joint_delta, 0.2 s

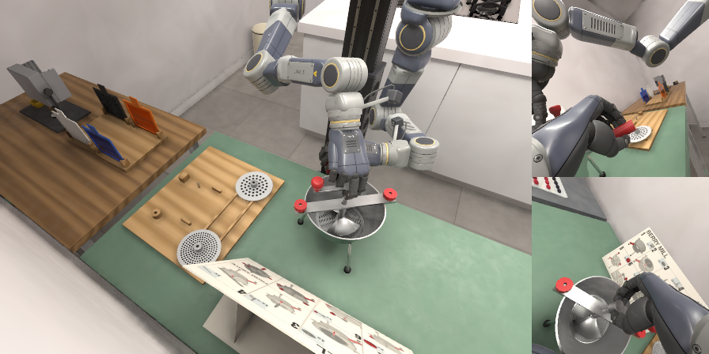R joints -24 76 -54 55 39 -77 26, 512 248 215, 2 -1 -100, 74 67 1, 16, tips 15 31 124, 23 62 125, 6 62 125, -10 43 56, -22 41 51. L joints 79 -3 -45 108 84 -96 -59, 388 137 143, 23 -71 -66, -52 49 -70, 17, tips 15 -31 124, 21 -64 125, 4 -63 125, -13 -62 122, -28 -61 109. Torso joints 653. Base. Camera 916 357 710, -49 -43 -76, -60 80 -5

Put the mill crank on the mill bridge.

R501497499503498501501485t502516495i499491497m500493497r500500500l500500500 L500499500500500500500485t499489497i501505499m500503499r501503499l500501500 B500500500
